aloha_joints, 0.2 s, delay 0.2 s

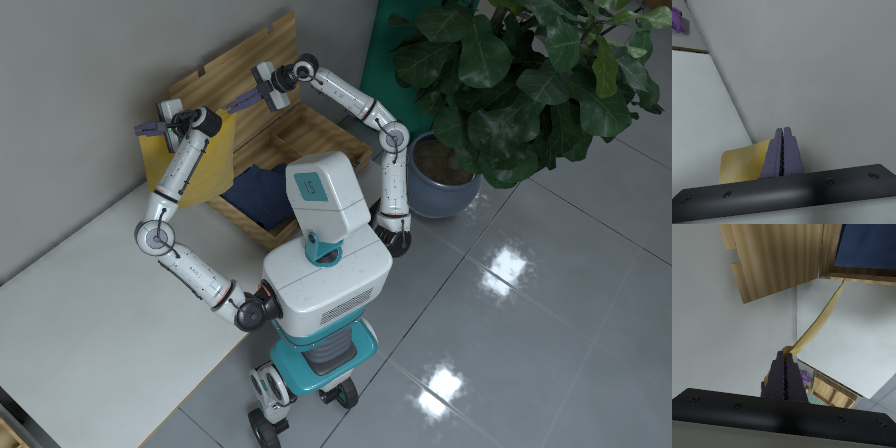R joints 147 15 -121 59 -20 63 109, 549 27 1402, 39 66 -65, -82 -8 -57, 3. L joints 133 30 -86 79 65 -108 130, 576 283 1402, 70 44 -57, 66 -9 75, 3. Torso joints 376. Base. Camera -505 532 2528, 42 -40 -82, -54 -83 13
[2.319, 0.530, -1.507, 1.378, 1.141, -1.878, 2.277, 0.02, 2.573, 0.256, -2.110, 1.026, -0.342, 1.107, 1.905, 0.02, 0.376, 0.000, 0.000, 0.000]

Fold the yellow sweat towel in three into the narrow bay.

[2.320, 0.529, -1.507, 1.380, 1.141, -1.878, 2.277, 0.00, 2.575, 0.259, -2.111, 1.029, -0.342, 1.104, 1.907, 0.00, 0.376, -0.002, 0.000, -0.030]
